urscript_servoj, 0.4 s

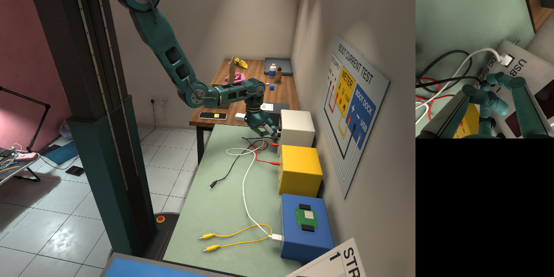R joints -41 19 72 0 -90 38, 482 269 39, 65 3 -76, 76 3 65, 20, tips 0 29 104, 11 6 150, -12 7 150. Torso joints 773. Base. Camera 448 -689 629, -22 81 -54, 97 25 -2
servoj([-0.7143, 0.3261, 1.2509, -0.0047, -1.5729, 0.6710])
rq_move(220)
set_thumb([0.000, 0.029, 0.104])
set_index([0.011, 0.006, 0.150])
set_middle([-0.012, 0.007, 0.150])
set_torso([0.773])
set_base([0.000, 0.000, 0.0000])

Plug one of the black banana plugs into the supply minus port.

servoj([-0.7163, 0.3233, 1.2534, -0.0033, -1.5760, 0.6733])
rq_move(192)
set_thumb([0.000, 0.029, 0.106])
set_index([0.023, 0.013, 0.148])
set_middle([-0.024, 0.014, 0.148])
set_base([0.000, 0.000, 0.0007])
